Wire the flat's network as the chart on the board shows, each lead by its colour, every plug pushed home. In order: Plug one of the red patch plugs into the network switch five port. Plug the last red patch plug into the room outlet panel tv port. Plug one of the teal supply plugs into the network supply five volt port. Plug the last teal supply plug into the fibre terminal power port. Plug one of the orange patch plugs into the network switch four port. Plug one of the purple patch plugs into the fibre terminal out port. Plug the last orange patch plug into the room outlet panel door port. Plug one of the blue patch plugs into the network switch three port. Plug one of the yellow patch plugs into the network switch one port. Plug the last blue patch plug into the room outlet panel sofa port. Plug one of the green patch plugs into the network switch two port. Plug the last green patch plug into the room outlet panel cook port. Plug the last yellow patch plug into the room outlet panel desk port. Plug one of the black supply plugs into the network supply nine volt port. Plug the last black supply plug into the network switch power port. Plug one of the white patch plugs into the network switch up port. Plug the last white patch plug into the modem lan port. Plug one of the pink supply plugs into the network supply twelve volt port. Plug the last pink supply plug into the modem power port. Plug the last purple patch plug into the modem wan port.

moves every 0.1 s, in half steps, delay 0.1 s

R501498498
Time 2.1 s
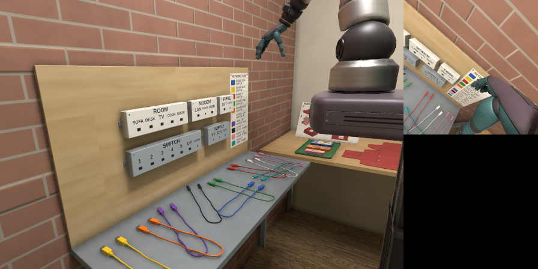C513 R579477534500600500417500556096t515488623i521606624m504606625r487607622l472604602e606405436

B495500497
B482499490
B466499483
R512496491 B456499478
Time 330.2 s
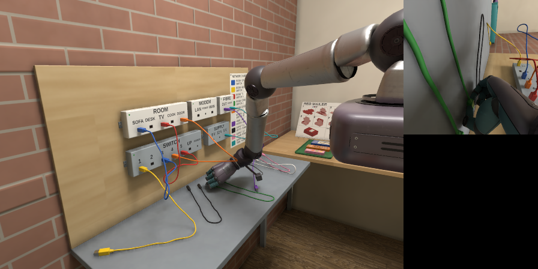C513 R505612483440567544442500419004t517532607i518559609m506543574r490541566l478539560e545504433

Rt503519489i504482487m500500497r500500497l501500497
Rt504525484i506477482m500500497
Rm500500497r500500497l501500497
Rt503526483i506475481m500500497r500500497
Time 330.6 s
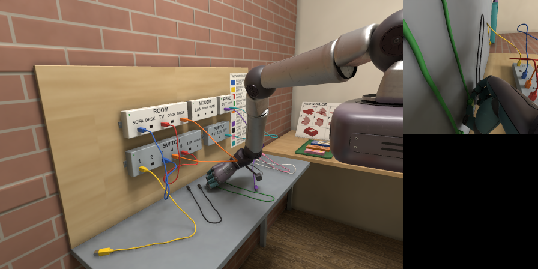C513 R505612483440567544442500419003t518533606i518559608m506543571r490540563l479539557e545504433

Rm500500497l501500498
Rm500500497r500500497l500500498
hold
Ri506474480m500500497r500501497l500500498
hold
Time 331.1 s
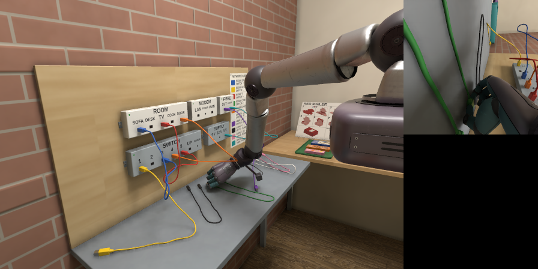C513 R505612483440567544442500419002t518534606i518559608m506543567r490540559l479539554e545504433

R504490497
R510472494m500501498r500501498l500501499
R530456484
R561446467501502503500
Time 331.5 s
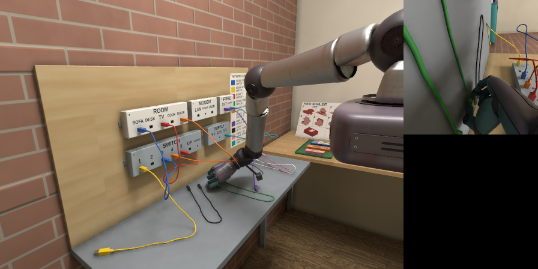C513 R505610483440567544442500419002t518534606i518560609m506544564r490542557l479540552e544500433

R589448450501504503500i506474479m500501499r500501499l500501499
R610450440503506504500
R617452430503506504500e505444507
R618450424502506505500
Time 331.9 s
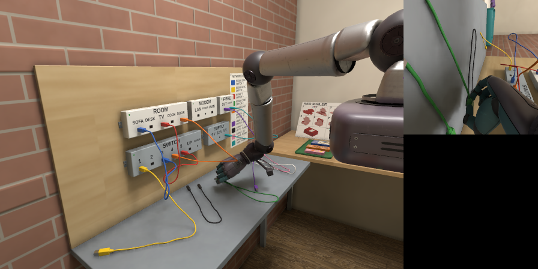C513 R519602476440566546440500420003t518534606i518560609m506545563r490542556l478541551e544490434

R609444415504506506500
R595436406504506506500
R575428397505506504500
R554420386505506504500
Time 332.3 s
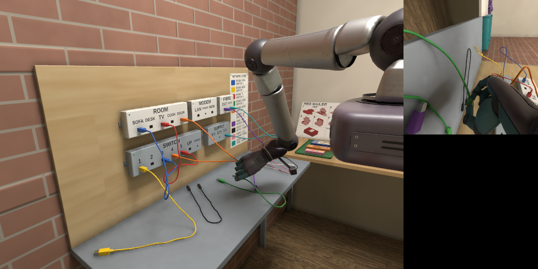C513 R535593463440563549437500422003t518534606i518560609m506545563r490542556l478541551e545481435

R530416381505506504500
R511412378502506505500
R487412380502506505500
R465414385
